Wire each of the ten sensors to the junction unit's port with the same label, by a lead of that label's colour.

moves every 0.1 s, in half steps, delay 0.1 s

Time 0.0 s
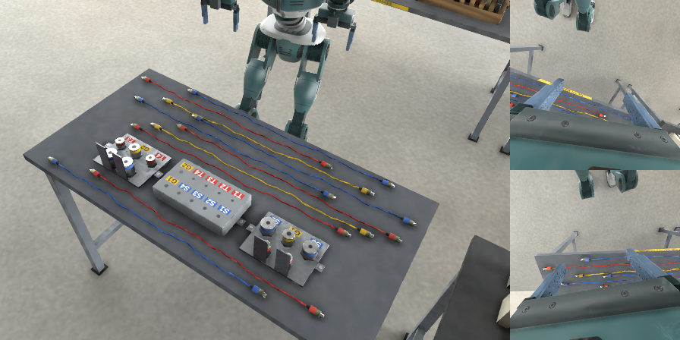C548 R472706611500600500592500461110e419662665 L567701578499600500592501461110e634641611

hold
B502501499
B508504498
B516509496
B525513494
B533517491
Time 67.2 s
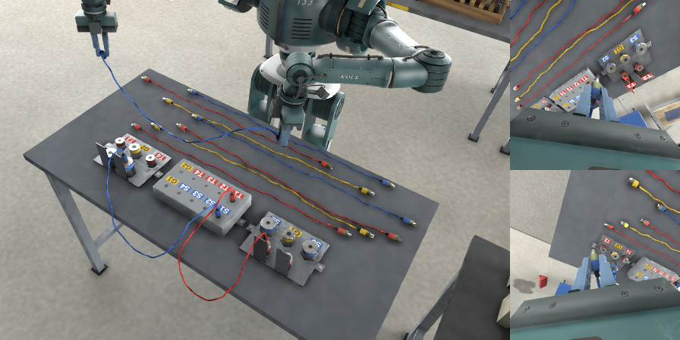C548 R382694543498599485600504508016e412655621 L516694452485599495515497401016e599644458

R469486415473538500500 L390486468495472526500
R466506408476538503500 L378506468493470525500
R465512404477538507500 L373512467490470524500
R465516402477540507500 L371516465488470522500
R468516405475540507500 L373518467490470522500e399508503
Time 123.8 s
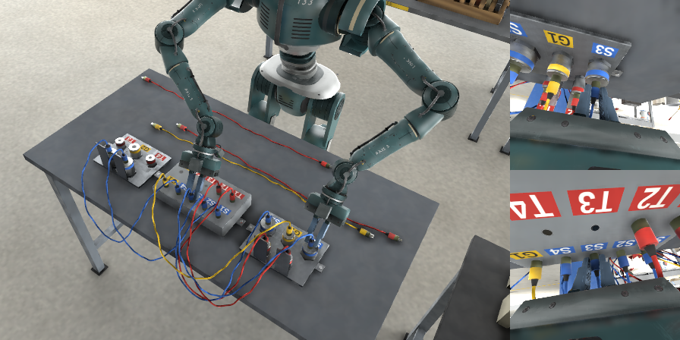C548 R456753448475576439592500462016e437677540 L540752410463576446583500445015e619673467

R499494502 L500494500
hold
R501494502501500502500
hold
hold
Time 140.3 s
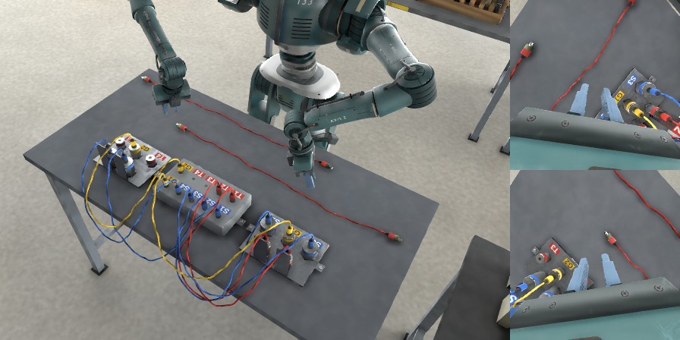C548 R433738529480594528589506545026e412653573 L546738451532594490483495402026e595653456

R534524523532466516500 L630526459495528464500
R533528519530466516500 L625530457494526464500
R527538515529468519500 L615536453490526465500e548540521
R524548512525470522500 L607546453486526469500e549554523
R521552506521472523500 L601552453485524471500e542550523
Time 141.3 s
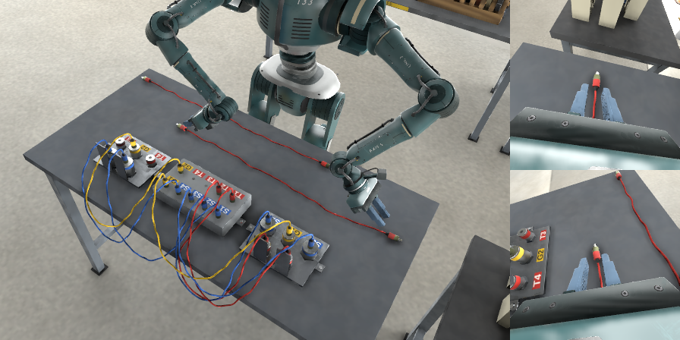C548 R445755536437564543557500582026e432670542 L597756431563565457444500417026e616669464

L500500500
hold
hold
R488508508 L510508491500496500500
R476518518500502500500 L521516481500494500500
R466528525500504500500 L530524474500492500500
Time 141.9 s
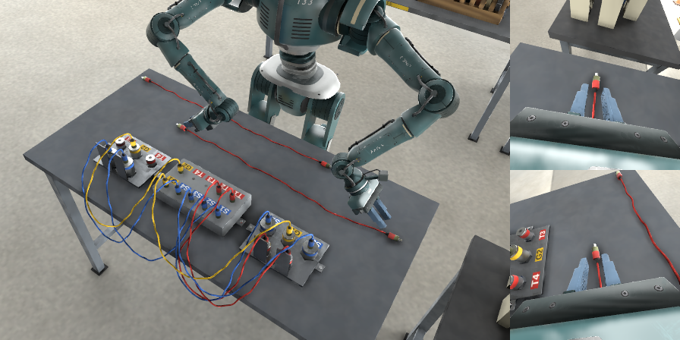C548 R444756536436564543556500583026e432671542 L598757430563565458445499417026e616669464

R464532527500504500500 L529528472500490500500
R475534520 L521532479
R488532510 L509530489
R494528502e499528511 L503526497
R499522502e498528513 L502522499500500500500
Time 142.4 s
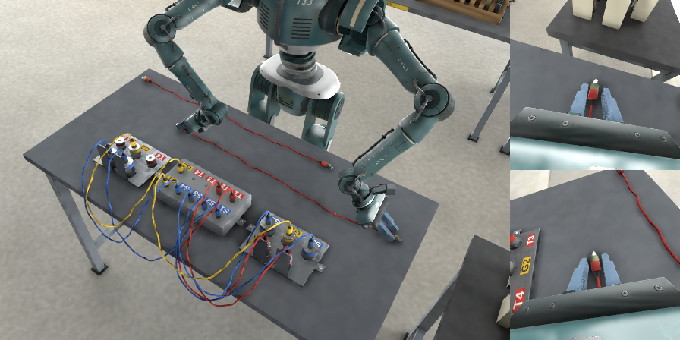C548 R438764541437564544558500581026e429675546 L604764425566565462450500413026e614672464

hold
R500504500 L500506500
hold
R500504500500500500474 L500506500500500500475
hold
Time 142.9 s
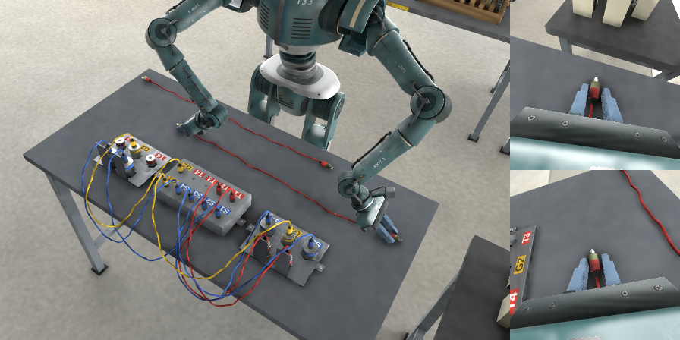C548 R437767542437564545558500581026e429678548 L604766424566564461450499413025e613674464

hold
L502506499502500501500
hold
hold
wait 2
R500486494494502495500 L496488501504498505500
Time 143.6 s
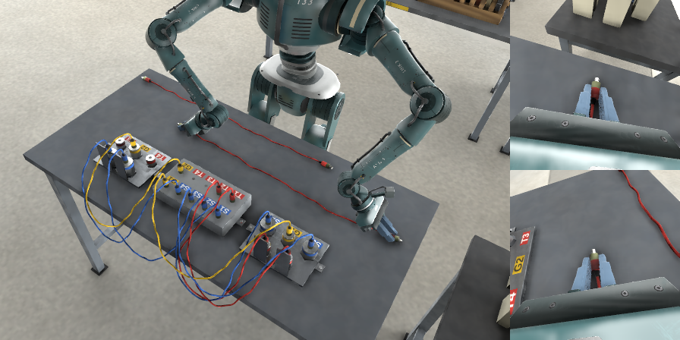C548 R438767542437564545558500581016e429678548 L604766424566564461450499413016e612674464

R503464489491506490500 L490466503507496510500
R509430483487512485500 L479432506510490518500
R512408478482516480500 L467406510511486524500e547444517
R499398475475522478500 L450396509509480531500
R481400477471528479500 L436402509508476535500
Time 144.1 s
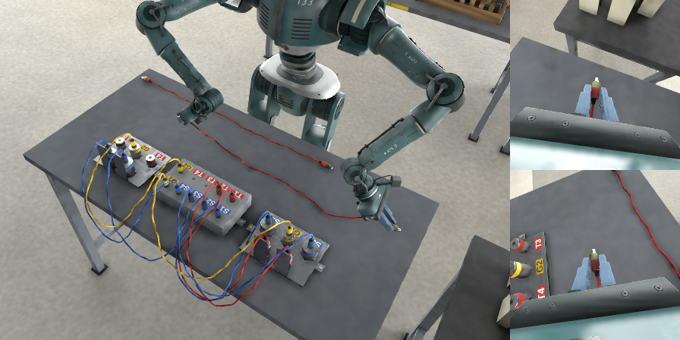C548 R439751538450576542565502576016e422668553 L599751426558576471457498410016e620666466

R466406477468532483500 L426408510505474538500
R458408477464534484500 L419410509504472541500
R454410478462536484500e470448601 L417412508504470541500
R452410479462536484500e478454602 L415412509504470541500
R453410476462534484500 L414412507504470541500
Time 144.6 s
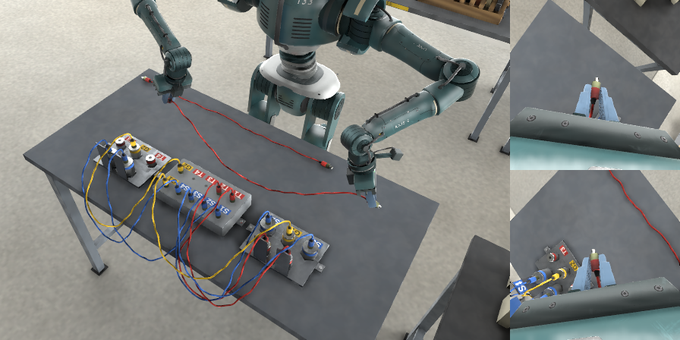C548 R430727532474593526586510551016e410651577 L579726429533593486482492402016e626658469

R451410477461534482500 L414410507504470541500
R451408475463536482500 L414408505504470541500
R451410475464536484500 L414410505504470541500e490476495
R450408473462536484500 L412410505504470541500
R450414473462534486500 L409414504502470541500
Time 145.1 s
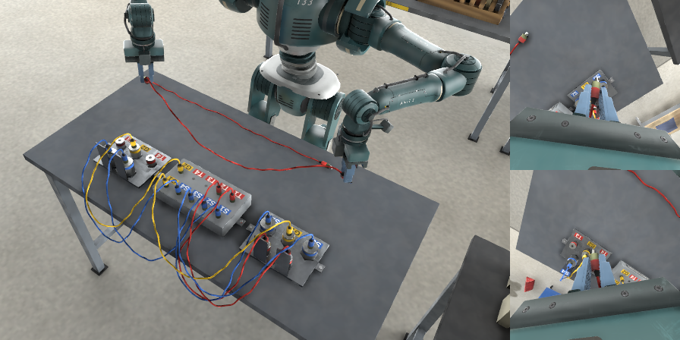C548 R417703525493600498598507518016e409646600 L556703430500600494512494401016e624653468

R445432470467534489500 L401432504500472535500
R442456465473532493500 L388456502498474530500
R438484460477530499500e501498502 L375484500494476523500
R435502457480528504500e499498490 L366502500491476519500
R436510454483528505500e499500482 L365510503491476517500e415490467
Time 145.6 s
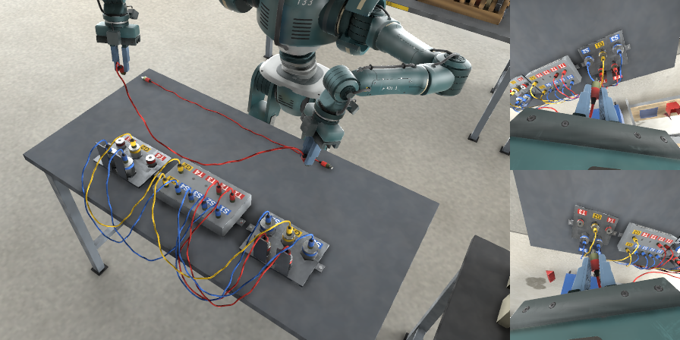C548 R402690516495596473599501488016e409645607 L527690431475596489537499407016e614649463

R436512454483528507500 L365512503492478517500e408494471
R434512455483528507500 L365512501491478517500e399494476
R434512455483528505500 L365514501490478515500e392498482
R435514457483528505500 L365514503490476515500e388500489
R440514461483526505500 L372516505490478515500e393508497
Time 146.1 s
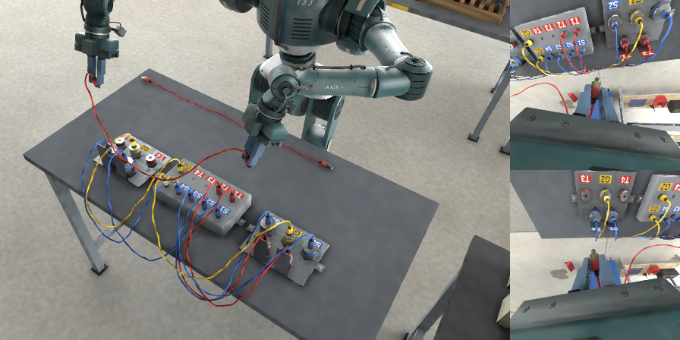C548 R385693504483591461593502463016e409646600 L492693432465591476555499417016e589647456

R460532478483522507500 L394532521490482515500e411514502
R483550499485516506500 L418548541489486514500e437518504
R508572521486512508500 L444570563489490514500
R525588534488508508500 L463584578489494512500
R535596542488506508500 L471592586491496511500
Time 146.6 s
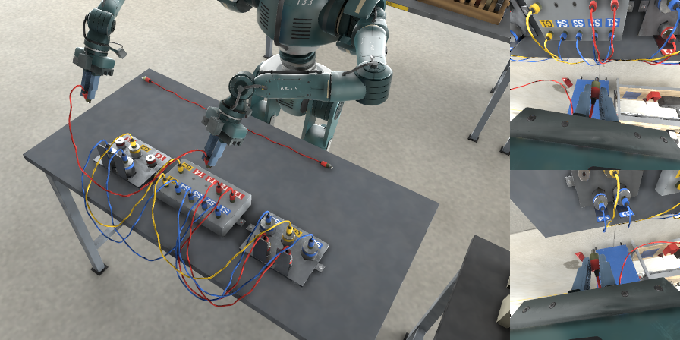C548 R379705503471583453585501448016e408650601 L469705442459583463566500425016e568651456

R535596542490506507500 L475590585491494511500
R530592539489506505500 L479586575493494511500e458550513
R524588532491504505500 L483582561494496508500
R517580522 L491572538
R510574512 L500566521
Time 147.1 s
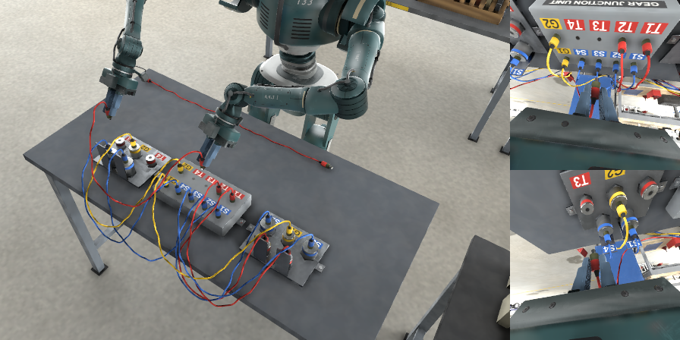C548 R387730513464577448583500444016e409659612 L464727461454577456569500428016e557665458

R506568507 L505560509
R504562505e499518482 L504556507e496530507
R501546504e498512486 L504540505e495518506
R501530504e499508490 L502526501
R501514502 L500514500
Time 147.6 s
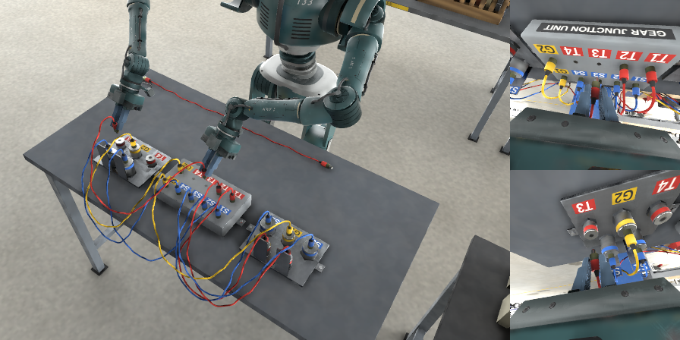C548 R388745514464577447583500444016e409665608 L464741463454577455570500428016e555674461

R501506502
R500502500 L501502502
hold
hold
hold
R500508500 L500508500
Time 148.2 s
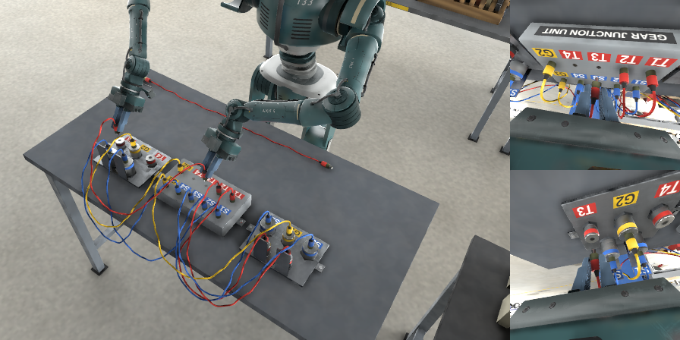C548 R389746514464577448583500444016e409665608 L464742463454577456570500428016e555675461

R499518498 L501516502
R499524498 L502524501
R499524498 L502524499
R500524500 L502524499
R498520501 L501520502
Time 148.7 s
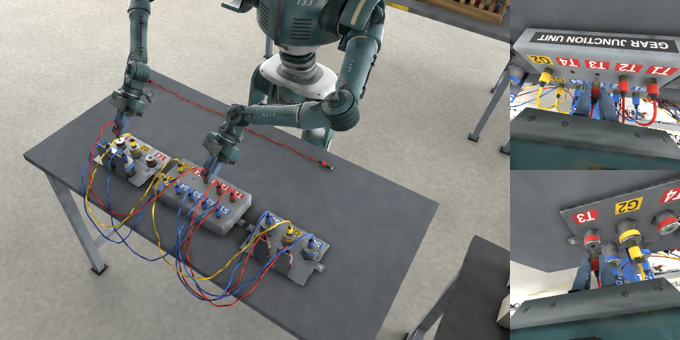C548 R388751514464577448583500444016e409667606 L464747463454577456570500428016e555677462

R500516500 L500516500
R500510500 L500512500
R498508501 L500510500
R498508501 L500508500500500500500
hold
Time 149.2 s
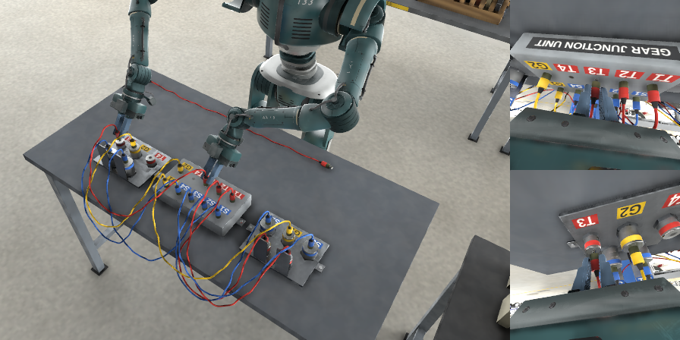C548 R389754514464577447583500444016e409669605 L464749463454576455570500428016e555680462

hold
R498514501 L500514500
R498520501 L500520500
R498526501 L500524500
R498530501 L500530500e493504504
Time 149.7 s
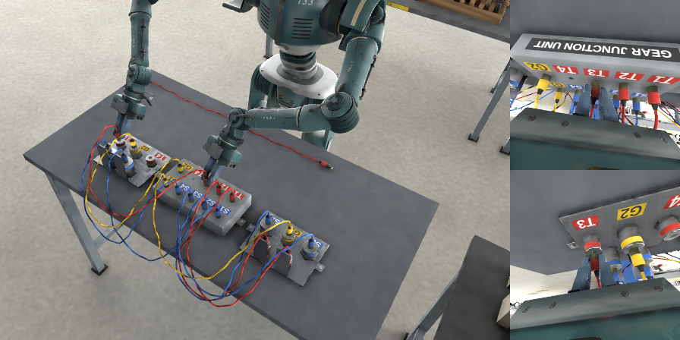C548 R389754514464576447583500444016e409670605 L464750463453575454570500428016e555680463

R498536501 L500534500e493510506
R498540501 L500536500e495512506
L500534500
R498532501
hold
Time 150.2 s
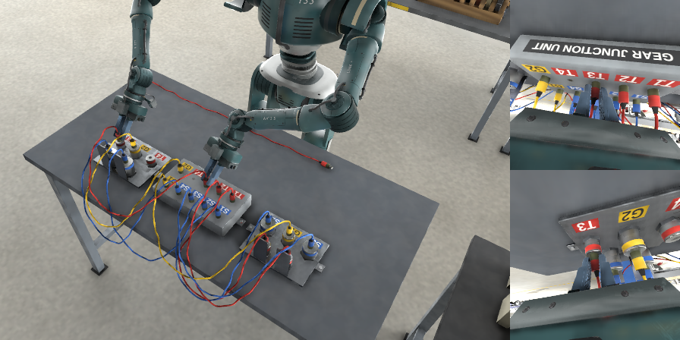C548 R389756514463576446583500444016e410671604 L464751463452574454570500428016e554681463

hold
R498522501 L500524500
R498512501 L500514500
R498502501 L500504500
R498494501 L500494500
R498492501 L500492500
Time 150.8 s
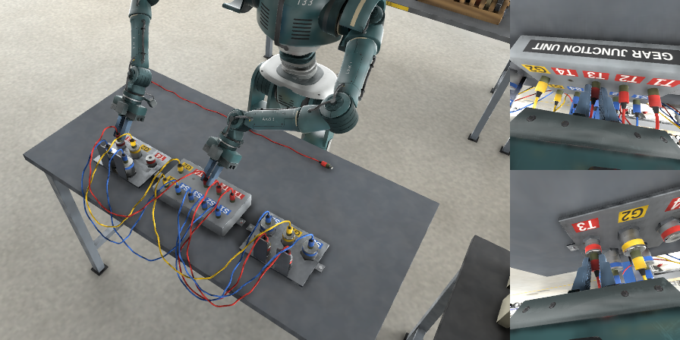C548 R389756514464577447583500444016e409671605 L464751463453576455570500428016e554681463

hold
hold
R498492501499500502510 L501492502498500501510
hold
hold
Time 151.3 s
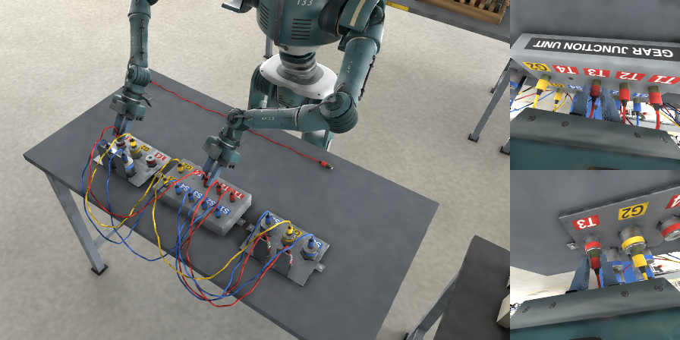C548 R388754513464577447583500444025e409670605 L464750463454576455570500428025e554680463

L502504499
R506496505502500499500 L506496505502502499500
R513482515503496497500 L514482512503504497500
R520462532509490495500 L528464523506508492500
R526448551515484494500 L544450535509514487500e527452479
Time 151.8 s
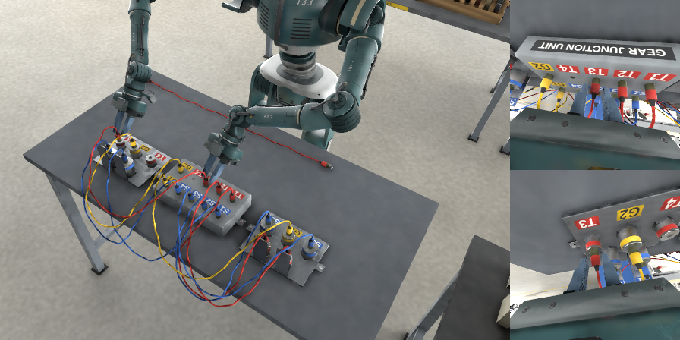C548 R390752516466578448584500446026e409668607 L466748465454578457568500427026e556678462

R527444563523476493500 L558448539513522480500e535440477
R522456568531470491500 L566460539514528471500e537438478
R517466570536464489500e510470541 L569474534517530466500e519466492
R511470572541462490500 L572480531516532464500e530452489
R509470572541462490500 L573480528518534463500
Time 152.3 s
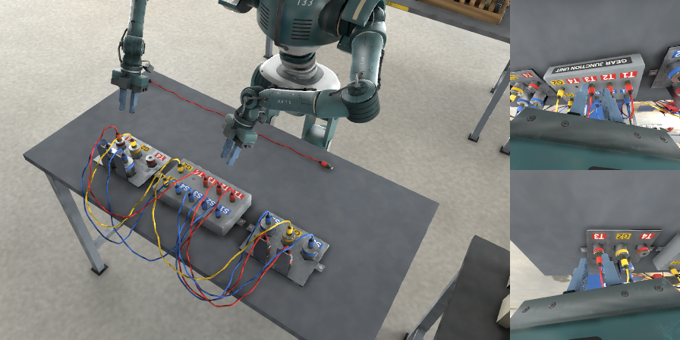C548 R395740533483591463595505469026e412659620 L482737475466591476550496414026e564666457

R512472574541462490500 L575480528518534463500
R510472576539460490500 L576482530518532461500
R508474577539462492500 L574482530516532462500
R507482579541462496500 L576490532511532461500
R510496583540462503500 L581504534507532460500
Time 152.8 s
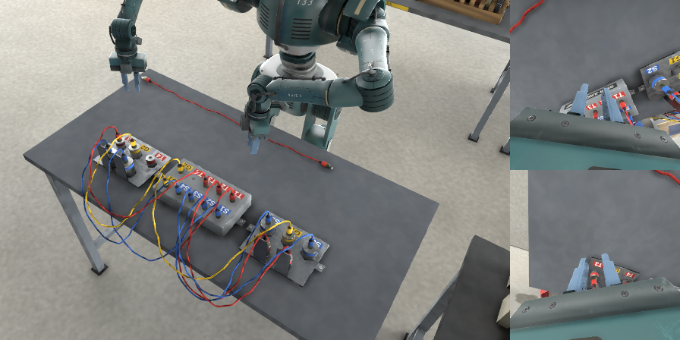C548 R398733552497600493600503505026e414656626 L501732482494600496521498402026e570656455

R512512588540462509500 L584516538503534460500e478494504
R515524592539464513500 L585524541498534459500e468498505
R515528594539464518500e511510524 L588526543494532460500e462504507
R515528594537462518500 L588528543494532460500e457512509
R514524590536462516500 L585526541497532461500e453516510
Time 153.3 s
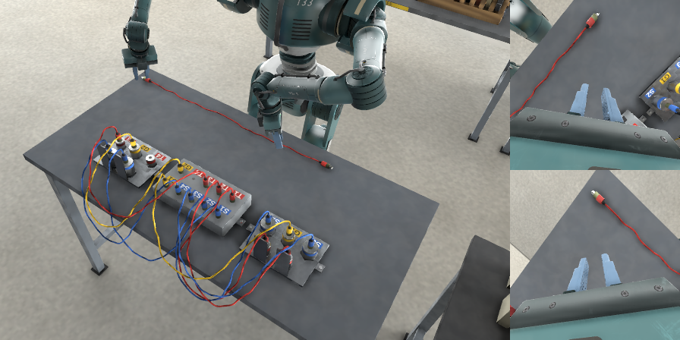C548 R401737575483595525592506539026e416658631 L524737493528596492490495401026e565655456

R514526590538462516500 L587528541496534459500
R511530586537464518500 L584530538494532460500
R508536581535464521500 L579536533492532461500
R500544569532464522500 L569546523489532464500
R494554556528464525500e488518472 L560556513486532467500
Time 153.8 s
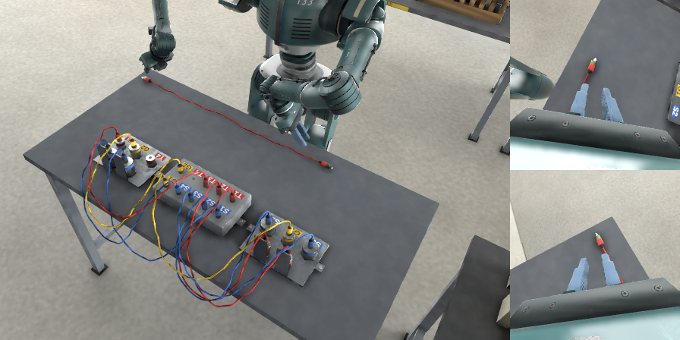C548 R404745598457579544573502569026e419660636 L545745502555579475460499408026e552663460

R492554542521468523500 L550556506485528471500
R495542526515476516500e490528474 L532542501490520480500
R496522514509486510500e499522490 L517524501495510489500
R500510506e501514498 L508510500
R501504502e499502498 L504504499499500498500
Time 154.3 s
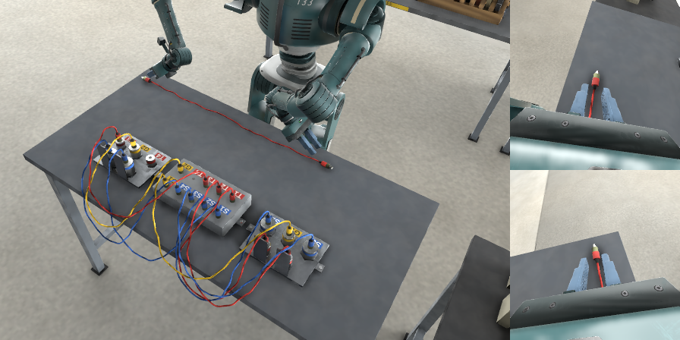C548 R402755606436564543556500583026e416666630 L555756503563565457444499417026e540677469

hold
hold
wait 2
R488510510 L512508490
R474520518 L525516478
R466528525 L533524471
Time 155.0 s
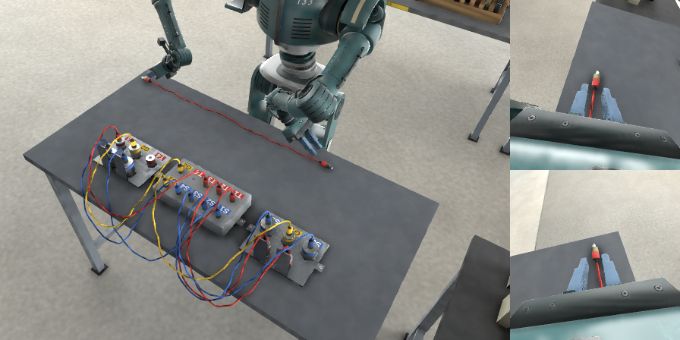C548 R401757607437564543556500583026e416666631 L556757501564564457444500417026e542677468

R466532525 L535528469e547520482
R474534518500498500500 L527532477e542528487
R486532508 L515532487e524526497
R495526504 L503528497e509522503
R499522502 L502522499e511522503
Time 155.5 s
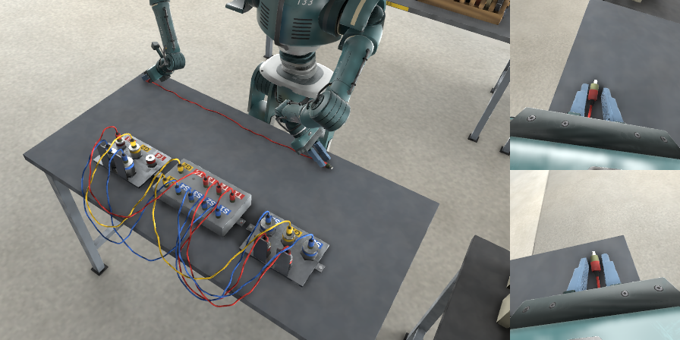C548 R394764611436564543556500583026e416668629 L563764496564564457445500417026e549682465

R500512500 L502512499e509514502
hold
hold
R500502500500500500474 L502508499501500502475
hold
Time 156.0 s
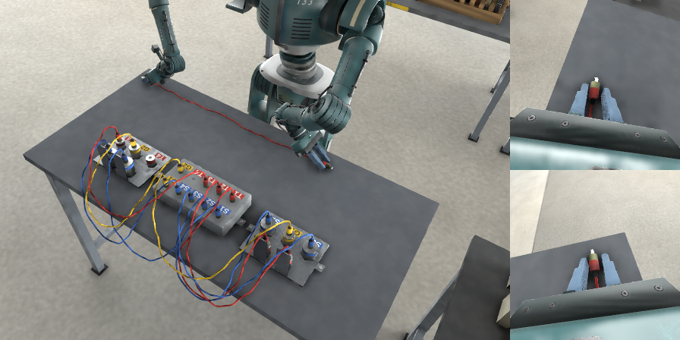C548 R394767612436564543556500583026e415669628 L563766496564564457444499417026e550684466

hold
L501508498
hold
hold
R503486495496502495500 L498492499504498505500
R505466490493506492500 L490472501507494508500
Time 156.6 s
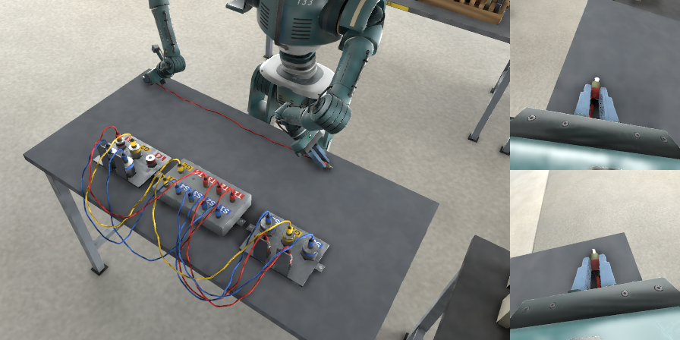C548 R394767612436564543556500583016e415669628 L563766496563564457444499417016e550684466

R511434480488510487500 L480436502511490516500
R513412473484514482500 L471412500513488521500
R506404458479518479500 L459402489510484528500
R496406443473522479500 L450406473509480531500
R482412426469528480500 L441410455508476533500
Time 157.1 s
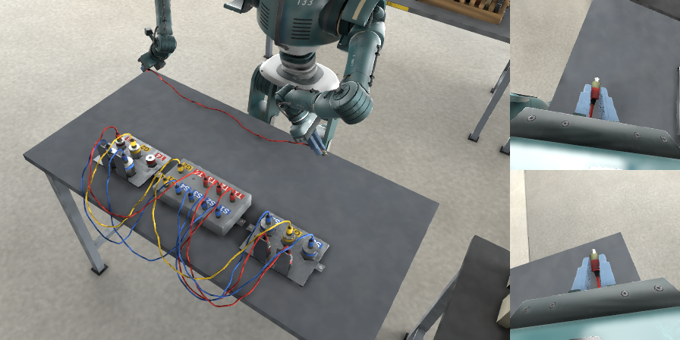C548 R396748604452578539565502576016e422659641 L555747495553579470454497411016e559668458

R473414416468530483500 L435414442506474536500
R469418411466532483500 L433418436507474538500e594422495
R471418410466532483500 L433418436507474538500
R471416410465532481500 L431416437505474538500
R471416410465530481500 L431416437505472536500
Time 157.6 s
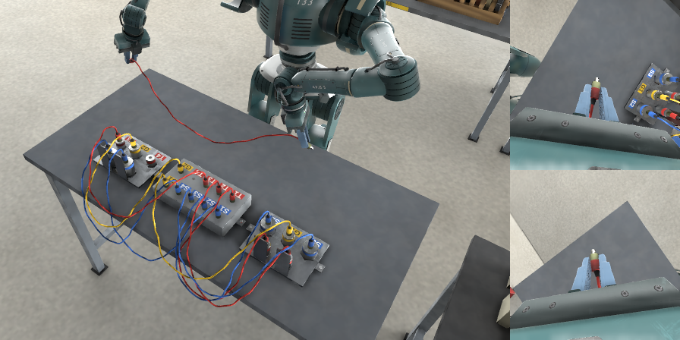C548 R390725582475594523584510553016e422657642 L539725480530594486477492403016e582647455

R471416409466530483500 L433418436505472536500
R469416409466532483500 L433416436505474538500
R469416409466532483500 L431416435505474538500
R469416409466530483500 L431416435507474538500e517484508
R470422405466530485500e477484442 L429422436505472536500e504482505
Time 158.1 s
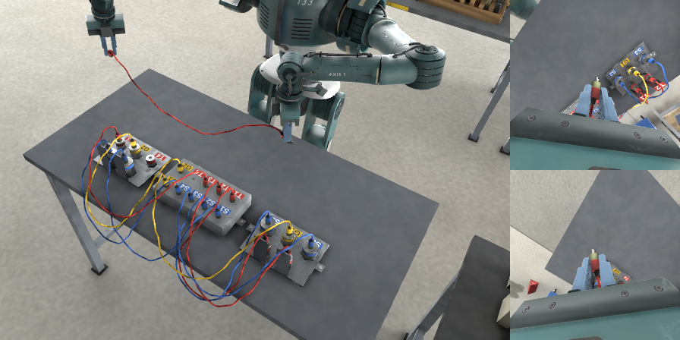C548 R382702559494600497597507524016e416657631 L521702464499600494504494400016e595641458

R472432400467532487500e478482442 L425434437502472535500e494486502
R478456390469536495500e480490441 L412458436497470532500
R485484381470538498500e485494444 L402484437494468529500
R490506376471538502500 L392506440492468528500
R491514373473538506500 L391514441489468526500
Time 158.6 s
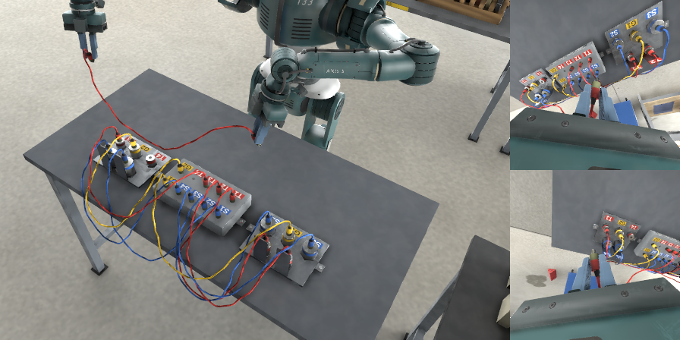C548 R376690530496596471600501492016e410653615 L498691448472596490531499405016e590638458

R495520372475538506500 L390518445488468524500e419510495
R501524379475536506500 L394522452488468524500e420510499
R519534403477530507500 L406534480490474522500e430514502
R543548429481522508500 L424548512491482517500
R570562456485514506500 L441560547491488513500
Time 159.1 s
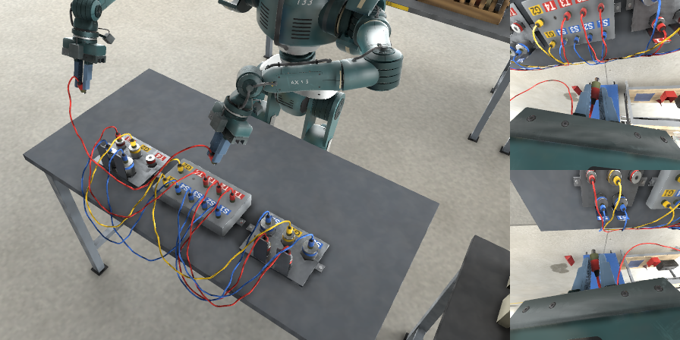C548 R378696501481587454593501462016e408655599 L472696437458587473555500416016e571642457

R589572476489508505500 L451570573493494511500
R594578487489504505500 L456574584493496511500
R595578488488504503500 L457572586493496511500
R597578488490504503500 L458574583494496508500e438534516
R594576487491504505500 L459574581494496508500
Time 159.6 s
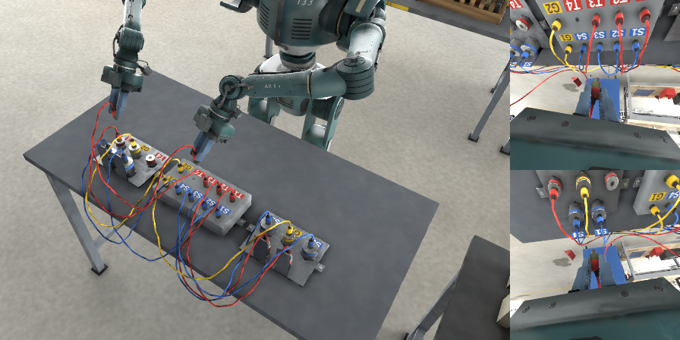C548 R401715495474581447590500456016e408662599 L459714456452580464560500420016e558650458

R578574489493504504500 L468570568494498508500
R558572493492502502500 L478566552496498507500
R534570500 L490562530
R516568504e506526492 L497558518
R506564505e506522492 L502556508
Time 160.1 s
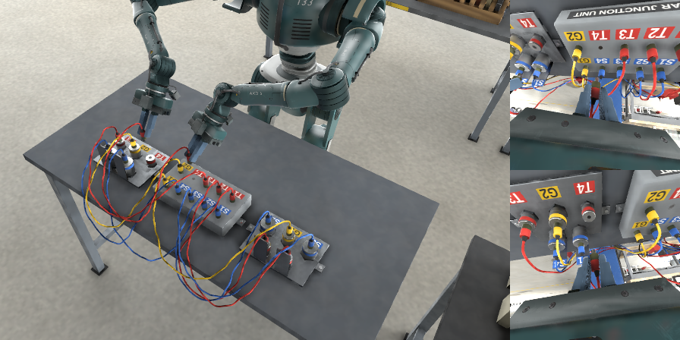C548 R417736494471577443589500454016e410674594 L453733469449576460562500421016e545664463

R504558505e507524494 L504552507
R502544506e505520496 L505540503
R501528504 L502522501
R501514502 L501512502
R500506500
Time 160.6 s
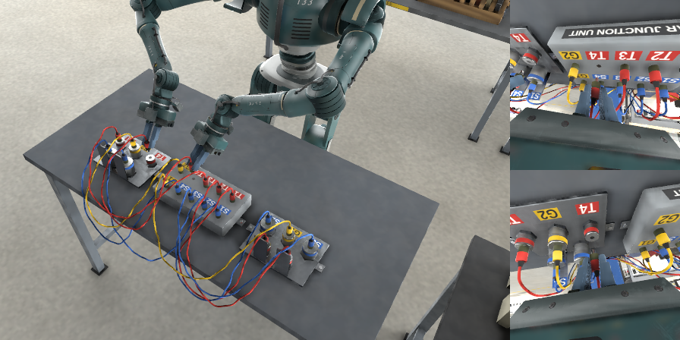C548 R418746495471577443589500454016e411677593 L454742470449576460562500421016e544669464

hold
hold
hold
R500508500 L502508499
R499516498 L502518499
R499524498 L502526499e499508502
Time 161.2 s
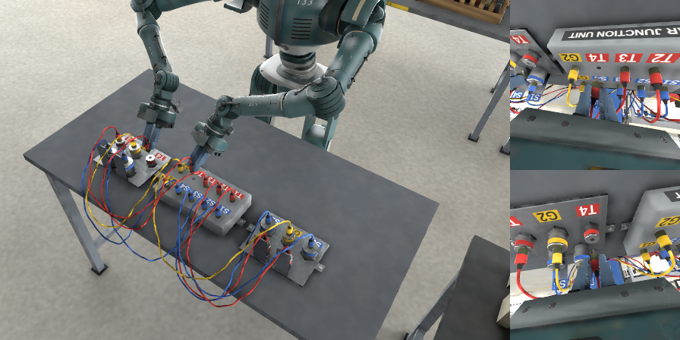C548 R417748494471577443589500454016e411678593 L454743470449576460562500421016e544670465

R500526500 L502526501
R500524500 L501522502
R500520500 L501520502
R500516500 L500516500
R500512500 L500512500
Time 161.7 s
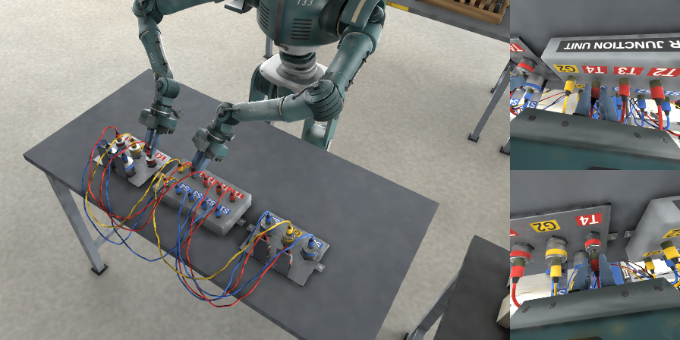C548 R418753494471577443589500454016e412681591 L454749470449576460562500421016e544673466

L502510499
hold
hold
R498514501 L502514499
R498520501 L502522499
R498524501 L502526499
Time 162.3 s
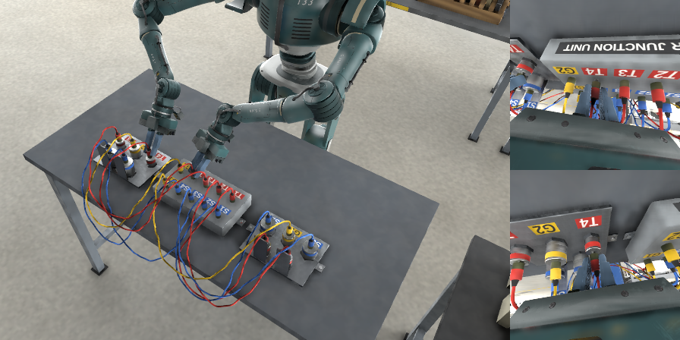C548 R418754494471577443589500454016e412682591 L454750470448576460562500421016e544674466

R498530501 L502530499
R498534501 L502536499
R498534501 L502538499
L502534499
R498534501
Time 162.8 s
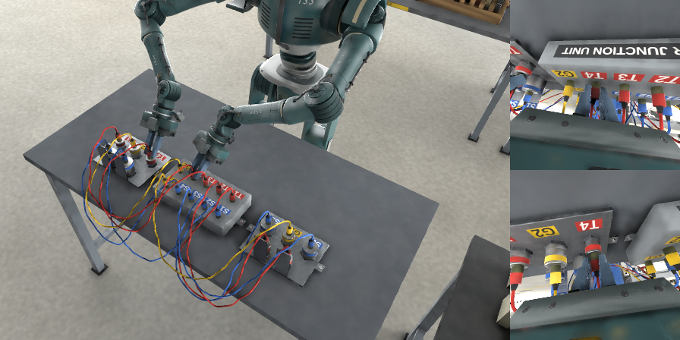C548 R418756494470575441589500454016e413684591 L454751470447574459562500421016e544676467

hold
hold
R498524501 L502524499
R498514501e498490492 L502514499
R498504501e498488492 L502504499
R498496501 L502494499
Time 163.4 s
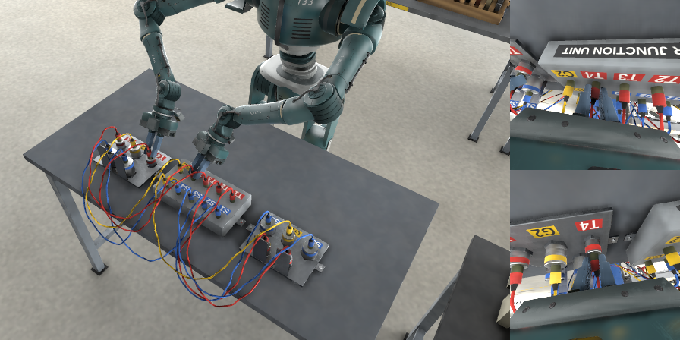C548 R418756494470576442589500454016e413683591 L454751470448575460562500421016e544676466

R498494501 L502492499
hold
hold
R498494501501502502510 L502492499498500501510
hold
